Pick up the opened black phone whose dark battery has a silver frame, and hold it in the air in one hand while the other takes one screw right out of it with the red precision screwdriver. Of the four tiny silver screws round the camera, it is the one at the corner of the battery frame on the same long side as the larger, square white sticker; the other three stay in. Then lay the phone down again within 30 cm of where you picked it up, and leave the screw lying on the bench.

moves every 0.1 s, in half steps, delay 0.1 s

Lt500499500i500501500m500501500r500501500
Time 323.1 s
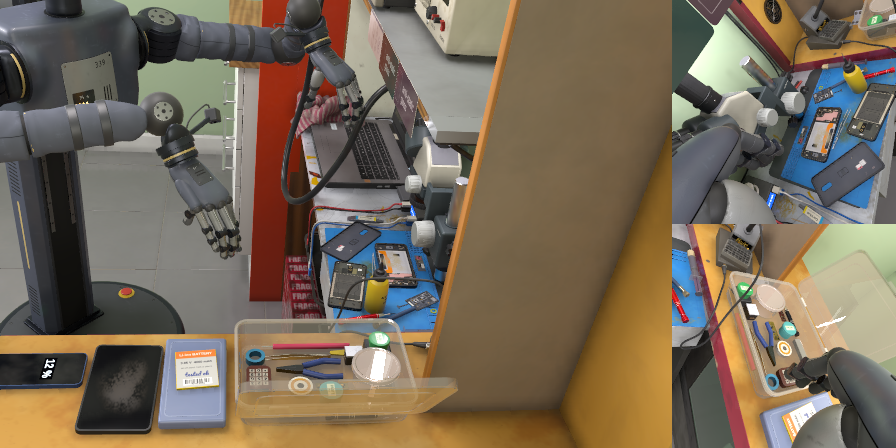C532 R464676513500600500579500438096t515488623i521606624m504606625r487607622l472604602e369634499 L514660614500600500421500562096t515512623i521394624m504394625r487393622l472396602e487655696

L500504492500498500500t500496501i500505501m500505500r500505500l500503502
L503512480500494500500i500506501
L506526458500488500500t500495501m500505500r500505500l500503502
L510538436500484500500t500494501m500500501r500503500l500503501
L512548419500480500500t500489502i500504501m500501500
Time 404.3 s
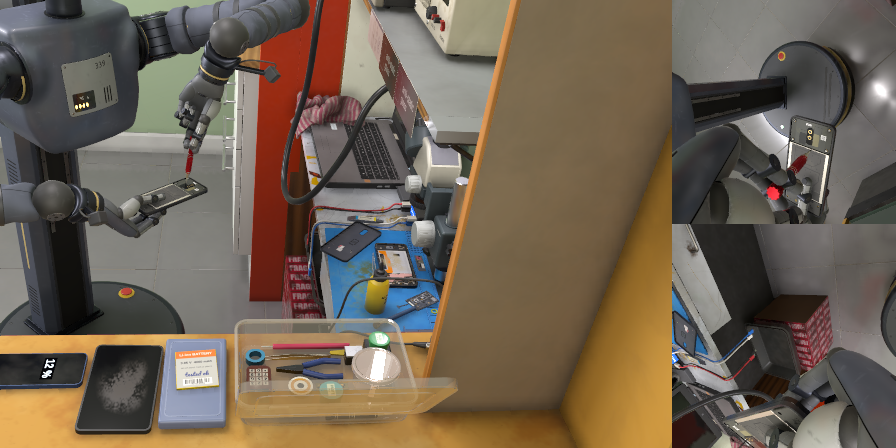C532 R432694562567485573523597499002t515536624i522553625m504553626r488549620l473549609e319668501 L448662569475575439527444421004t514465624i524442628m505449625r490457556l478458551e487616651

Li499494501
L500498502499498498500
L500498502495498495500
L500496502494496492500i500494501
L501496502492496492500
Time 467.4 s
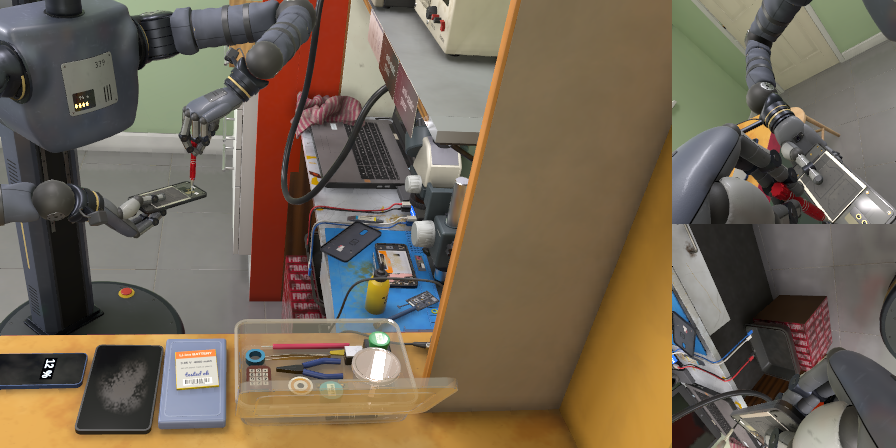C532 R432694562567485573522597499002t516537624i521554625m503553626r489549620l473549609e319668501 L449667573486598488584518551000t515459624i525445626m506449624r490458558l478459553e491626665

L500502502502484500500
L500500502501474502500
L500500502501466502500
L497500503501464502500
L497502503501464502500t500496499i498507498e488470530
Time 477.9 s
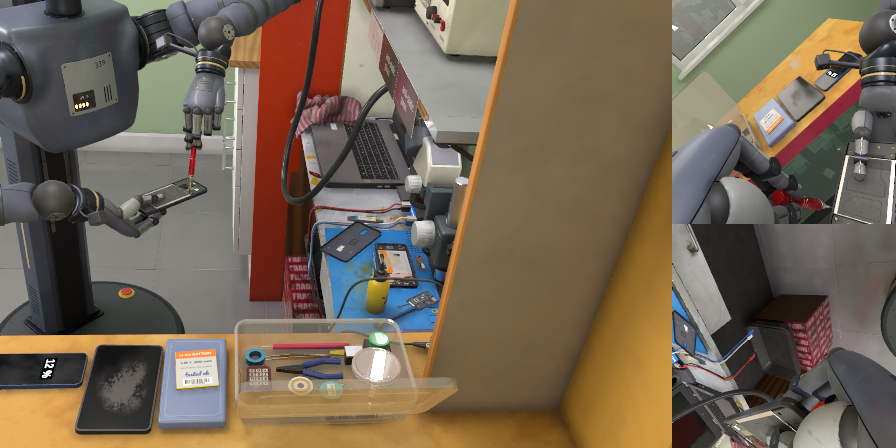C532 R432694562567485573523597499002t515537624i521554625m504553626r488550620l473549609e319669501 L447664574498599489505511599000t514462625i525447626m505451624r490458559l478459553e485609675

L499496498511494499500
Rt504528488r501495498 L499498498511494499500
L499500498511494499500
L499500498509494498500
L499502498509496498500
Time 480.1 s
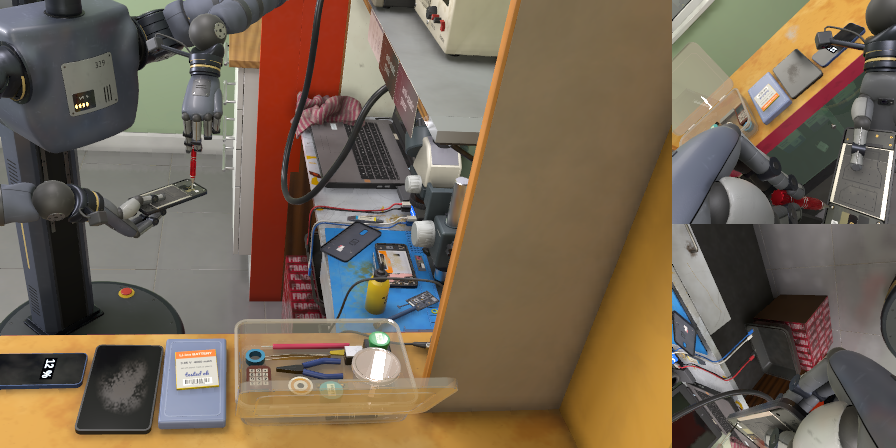C532 R432694562567485573523597499002t515537624i521554625m504553626r489549620l473549609e319668501 L447666573500600502497498600000t514462625i525447626m505451624r490458559l478459553e483605667

L500504502
L500506502
hold
L500504500
Lt501491498i499504499m501500500r500500501
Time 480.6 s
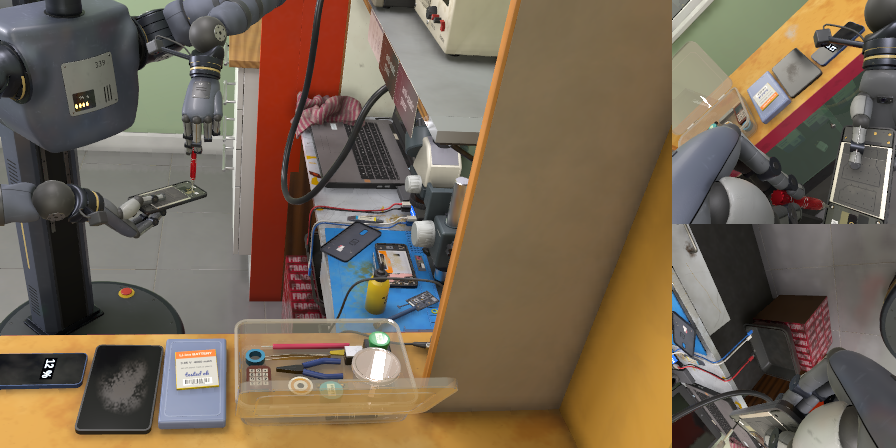C532 R432694562567485573522597499002t516536624i521554625m504553626r489549620l473549609e319668501 L447667573500600502497498600000t514462625i525447626m505451624r490458559l478459553e483604667

Lt501490497
Lt501489497r500500499
Li498505498m500501499l501500499
hold
L500502500502498500500t501491497i498506498m500502499l500499499
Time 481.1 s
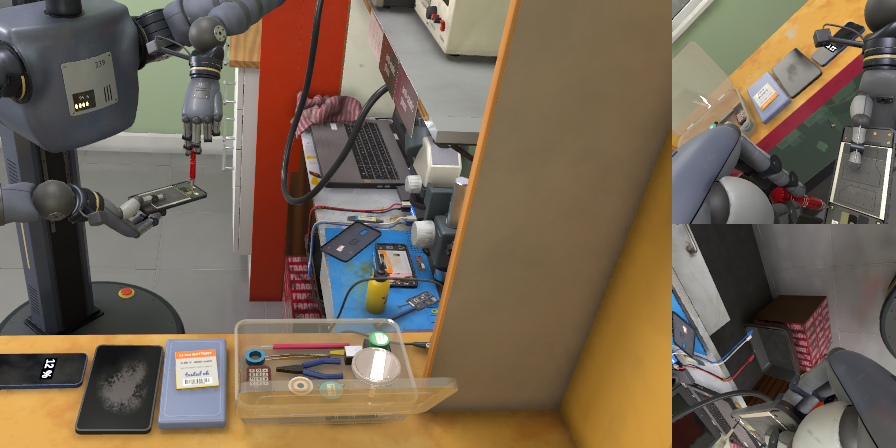C532 R432694562567485573522597499002t516536624i521554625m504553626r489549620l473549609e319668501 L447667573500600502497498600000t514460624i525446627m506450624r490458558l479459553e483604667

L500502500502490500500t501493497i497508497
L500500500502480500500
L498500500502472500500
L498502500501468502500
L500502500501466502500
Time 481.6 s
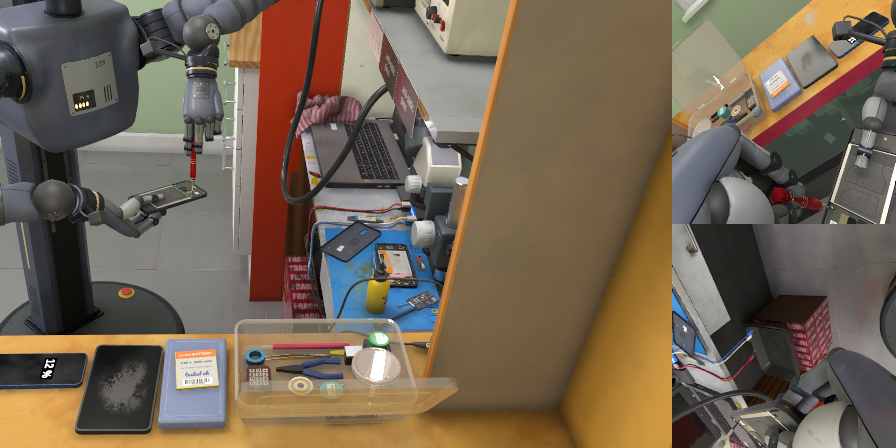C532 R432694562567485573522597499002t516536624i521554625m504553626r489549620l473549609e319668501 L447667573498600503481496598000t514460624i525446626m506450624r490458558l478459552e482602665

L500500500501466502500t501493498
L500500500501464502500t501494499i498507498m500500501e480472481
L500500500501464502500r500500501l501501501
L498500500502466500500
L498500500502466500500
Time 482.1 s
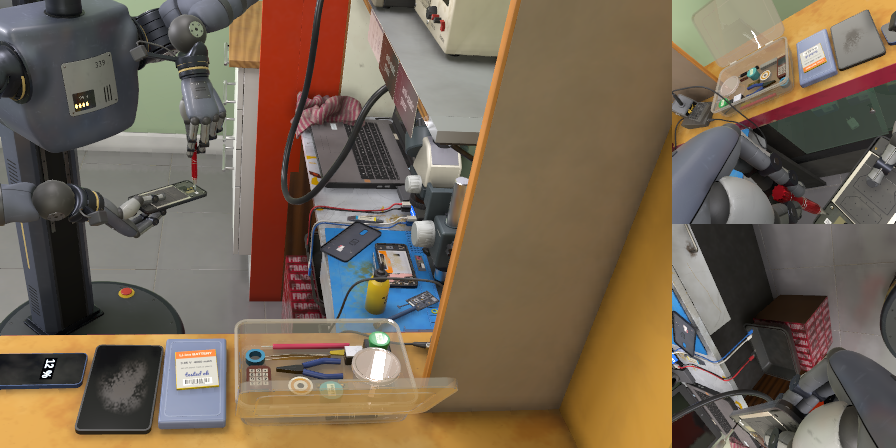C532 R432694562567485573523597499002t516536624i521554625m504553626r489549620l473549609e319668501 L447667573495600503450494587000t515460625i525445627m506451624r490458558l478459553e477595661

L500502500501466502500
Rt502528487 L500502500501466502500
L500500502501466502500
L500500502500466502500e479480478
L500500500500466502500
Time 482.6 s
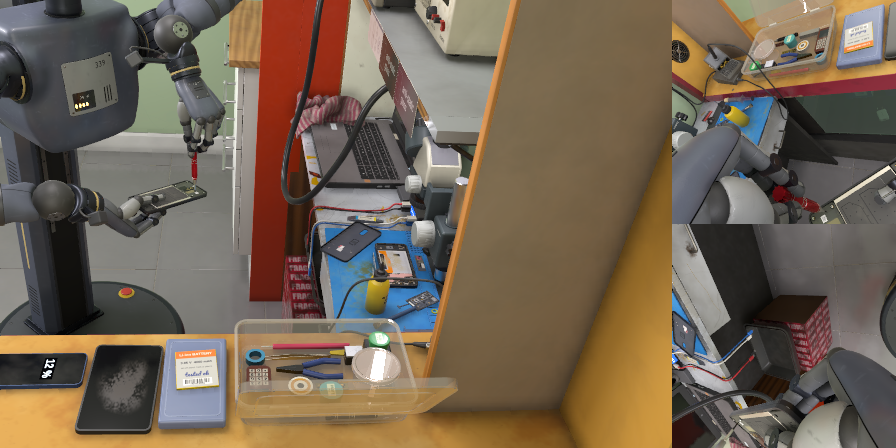C532 R432694562567485573522597499002t516536624i521554625m504553626r489549620l473549609e319668501 L447667573492600502426492566000t515460625i525445627m506451624r490458559l479460553e473591655

L498500500501468502500
L500500500501476502500
L500502500502484500500
hold
L500500502500498500500
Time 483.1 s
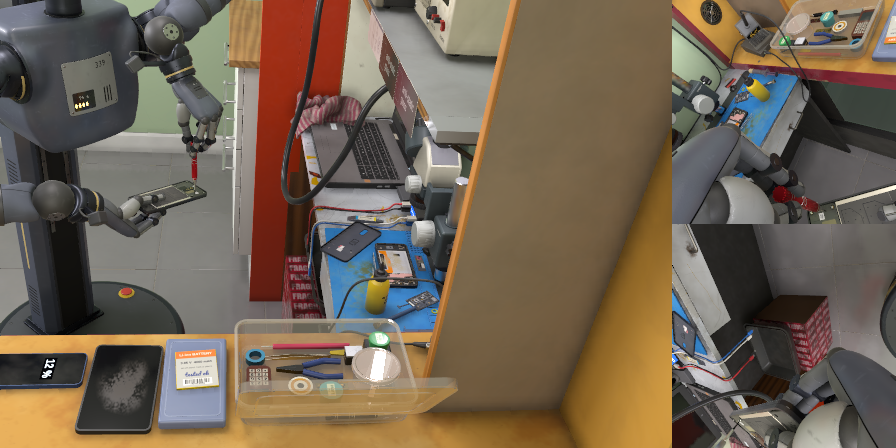C532 R432694562567485573522597499002t516536624i521554625m504553626r489549620l473549609e319668501 L447667572490600501413491548000t515460625i525446627m506451624r490458559l479460553e469587649

hold
hold
L501500502t501493497m500500499r500500501l500500501
L501498504t501492497i497508497r499500500
L502496507r500500499l500499500
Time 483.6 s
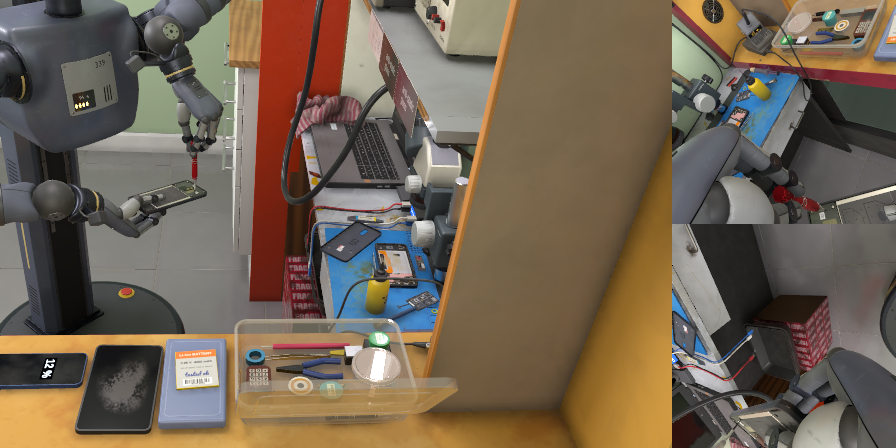C532 R432694562567485573522597499002t516536624i521554625m504553626r489549620l473549609e319668501 L447667573490599501412491547000t515460624i525445627m506451624r490458559l479460554e469587650

L504494507l500499499
L504494507
L502494507
L501492504
L501488504
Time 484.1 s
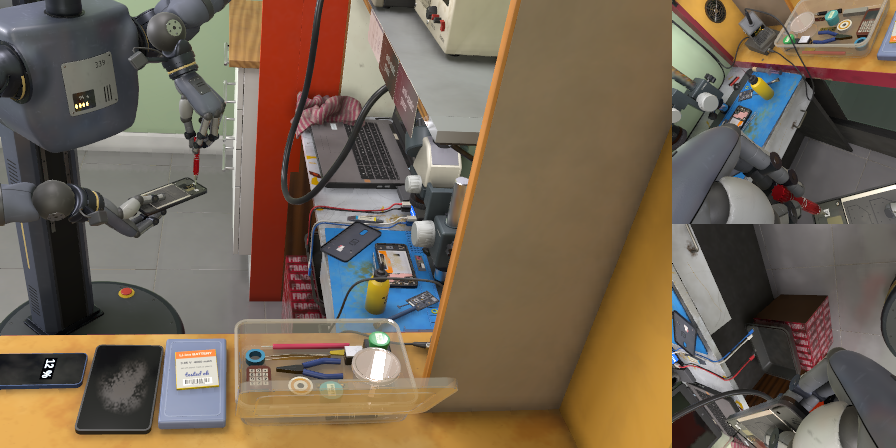C532 R432694562567485573523597499001t516537624i521554625m504553626r489549620l473549609e319668501 L448665575490599501412491547000t515460624i525445627m505451623r490458558l478459553e469587652

L501482504
L501478504
L503474505e493492519
L503474505e493492519
L501482504e497496512
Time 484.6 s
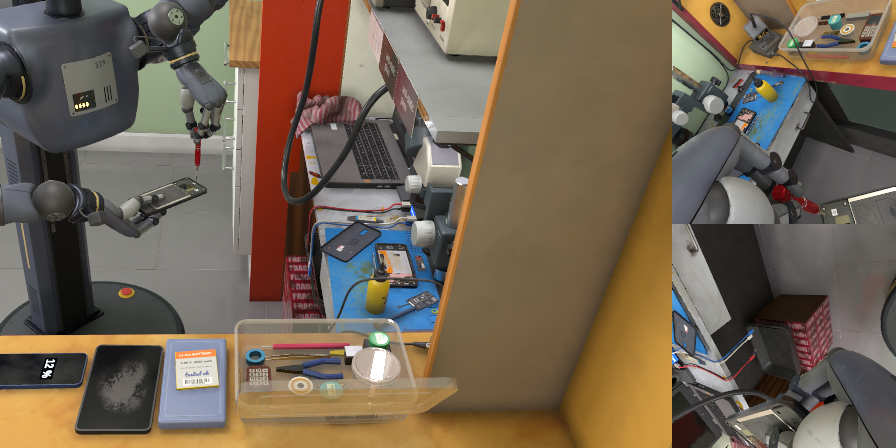C532 R432694562567485573523597499001t516537624i521554625m504553626r489549620l473549609e319669501 L449660576490599501412491548000t515460624i525445627m505451623r490458558l478459553e469586655

Le501498504
hold
hold
L506496510
L516488520
L532480537500504500500
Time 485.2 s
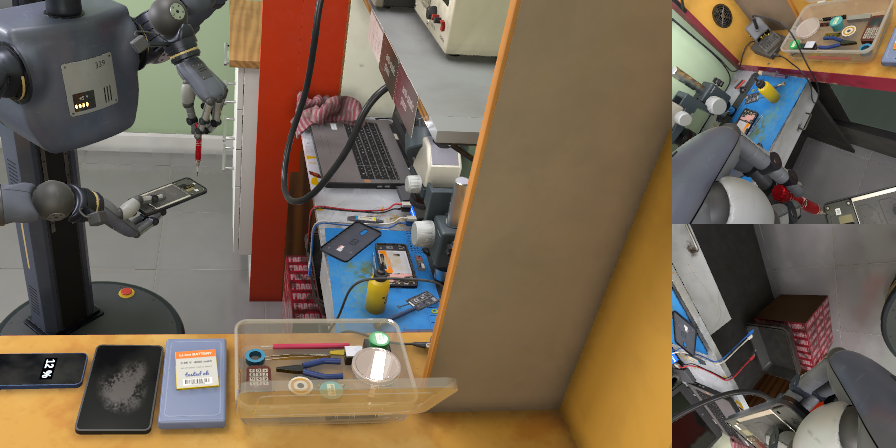C532 R432694562567485573523597499001t516537624i521554625m504553626r489549620l473549609e319669501 L449658577490599501413491548000t515460624i525445627m505451623r490458558l478459553e468586658

L547478553498508500500
L560482564499512498500e522532600
R501500502 L567488568499518496500e520544608
R510500502502504500500 L571492569500524494500r500499499l500500499e521560613
R521502505501508502500t501528488i498479490m500495497 L575496570500526494500t501491497i498509497m500501500e515574613
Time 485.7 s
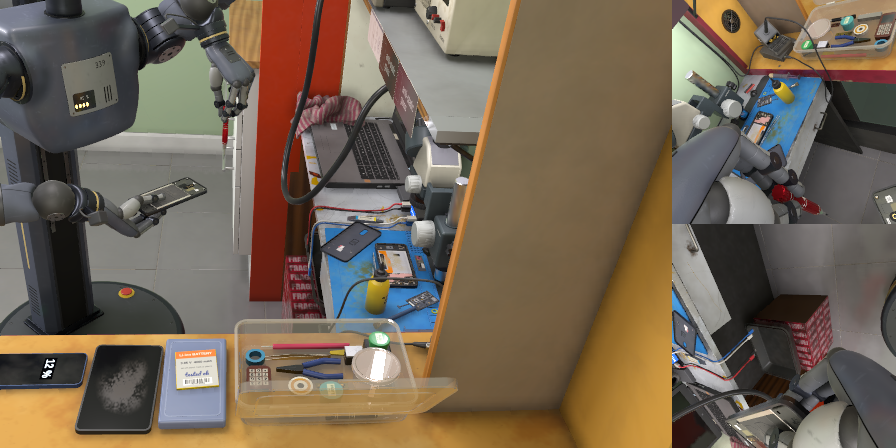C532 R432694562567485573523597499001t516537624i521554625m504553626r489549620l473549609e319669501 L462654591492600501417493556000t515460624i525445627m505451623r490458558l478459553e474593680

R541504510503514505500 L577498571498526493500t501490497m500502500r499499498e506582609
R556506516504518507500 L575498570498526493500i497510497l500500499e498584598
R573508520506524510500 L572498567500526494500m500503499e493580585
R585510523507530512500i497481490m500496498 L565500562500524494500r500500499e487572569
R593510523509534513500 L550500546500518494500
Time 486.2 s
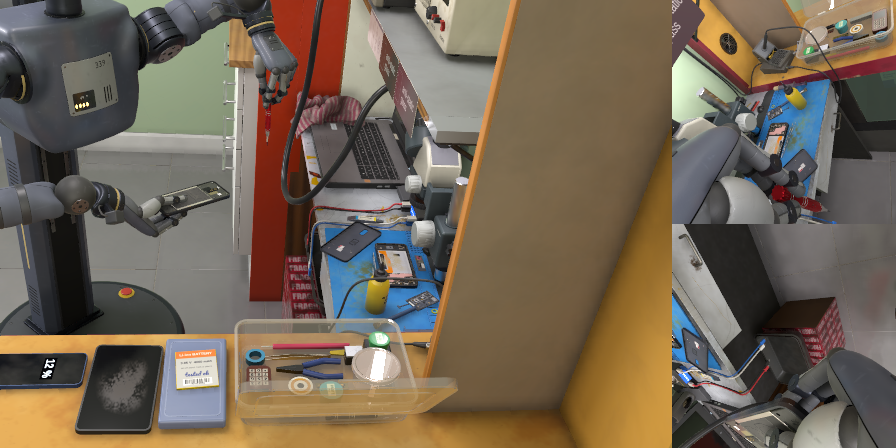C532 R445696565577487562518598499002t515536625i522553625m504552625r489550620l473549609e332676501 L483653610497600500433498574000t515459624i526446627m505451624r490457556l478459551e475615708

R595508524510536511500 L532498531501512496500
R595508524508536510500 L515498514500506498500t502491497i497508497m500501499
R595510524507534512500 Lt502492497i497507497m501500499
R595510526509534513500e607538566 Lm501500500r500500501
R595512526511534513500 L498500500l501500501
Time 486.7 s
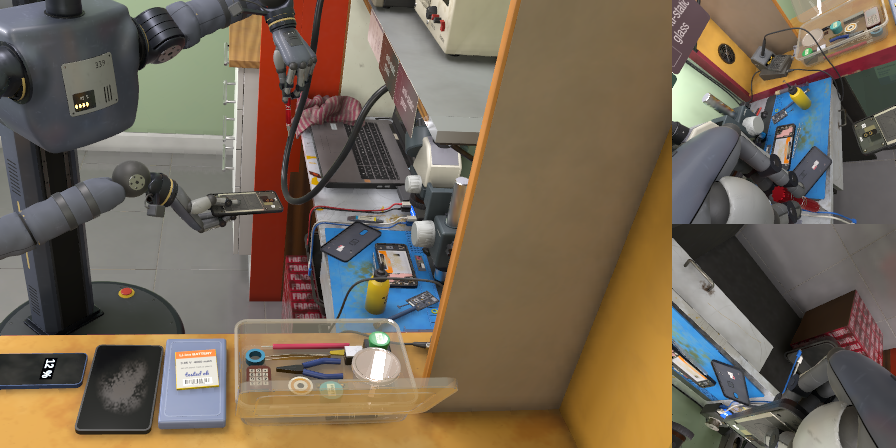C532 R471699570593492535508600503002t515536625i522553625m503553625r489550620l473549609e360695514 L491653617500600500440500580000t515460624i525446627m506451624r490457556l478459551e473623715

R593514525513530514500 Lt501493498
R589516522515528516500
R584520517521524516500e583484547
R581522514527522515500t502529487i497481491m501496498r500495497e575462529
R578524509529520516500e569458528
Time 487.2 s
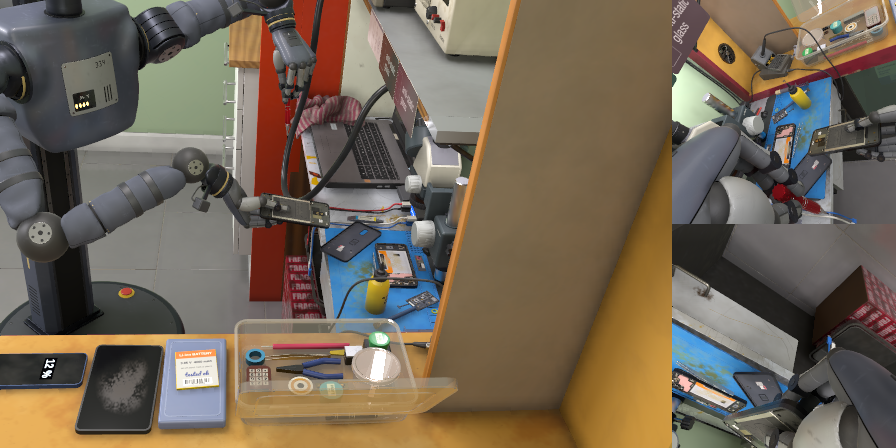C532 R496703575600502508497599516002t515536625i522553625m503553625r489550620l473549609e385698531 L491653617500600500440500580000t515459624i525445627m506451624r490457557l478459552e473623715

R574524508531518516500
R568524507535516517500e551478544
R562520507537516515500e548466532
R550512504538516512500e541458516
R539506499539518510500e530460505
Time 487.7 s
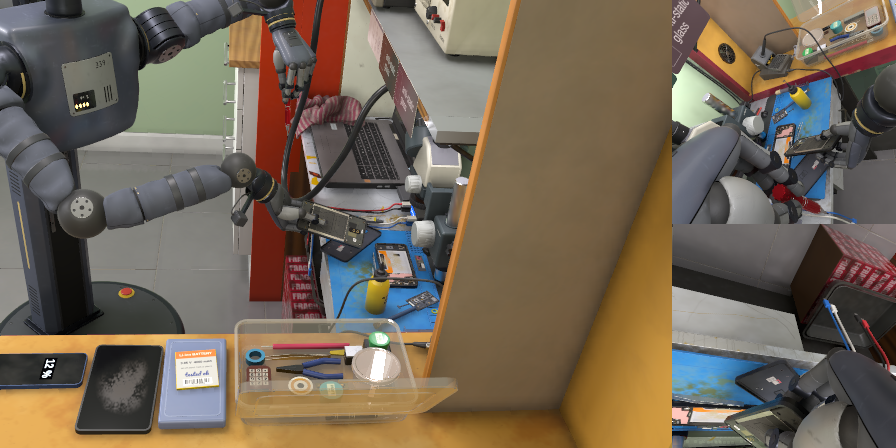C532 R516710577598516493489588546002t515536624i522553625m504553625r488550620l473549609e401689541 L491653617500600500440500580000t515459624i525445627m506451624r490457557l478459552e473623715

R526500496541518508500e519468499
R517494496544520507500e510474492
R513492497544520505500e507478489
R512492495544520505500e505480489
R512492495542518504500e503482488
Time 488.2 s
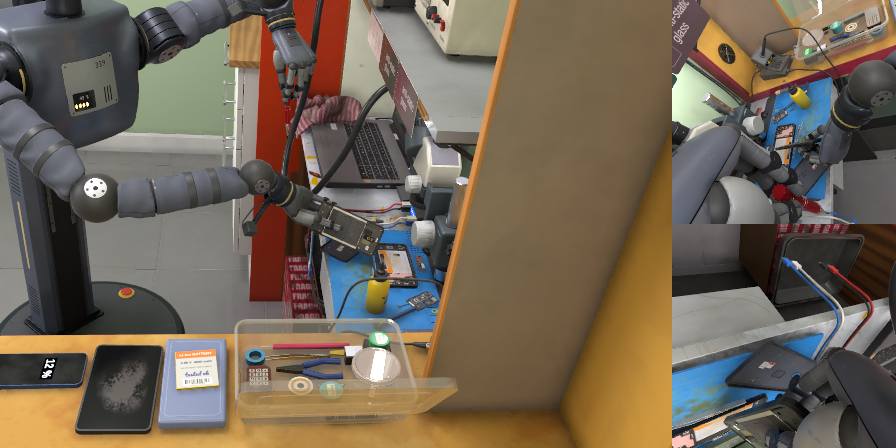C532 R523711577595527485493566575002t515536624i522553625m504553625r488550620l473549609e407680541 L491653617500600500440500580000t515459624i525445627m506451624r490457557l478459552e473623715

R510492494540518504500e502484490
R509492496536516503500e502486492
R507492496530514503500e501488494
R505494497520510501500e501492494
R502496499512506501500
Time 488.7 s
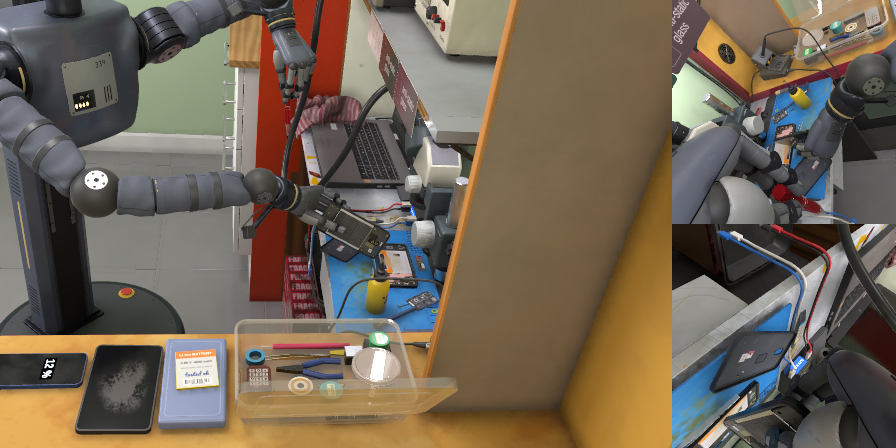C532 R526709575590538481507532594002t515536624i522553625m504553625r488550620l473549609e408676539 L491653617500600500440500580000t515459624i525445627m506451624r490457557l478459552e473623715

R500498500506502500500
hold
hold
hold
hold
R500500500506502500500e501494496
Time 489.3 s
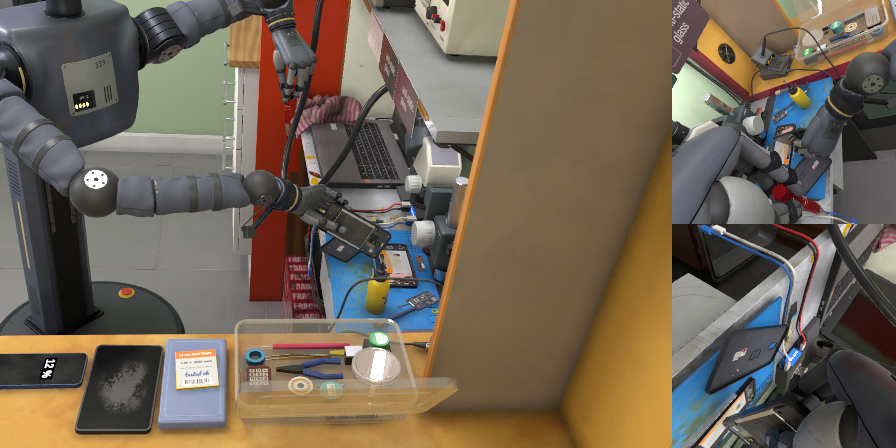C532 R527709575590539481509526596002t515536624i522553625m504553625r488550620l473549609e408676538 L491653617500600500440500580000t515459624i525445627m506451624r490457557l478459552e473623715

R500500498513506499500e498494493
R500498494523510500500e495496488
R498500493532514498500e491502485
R498500491538518497500i498480489r501494497
R498500491540520498500
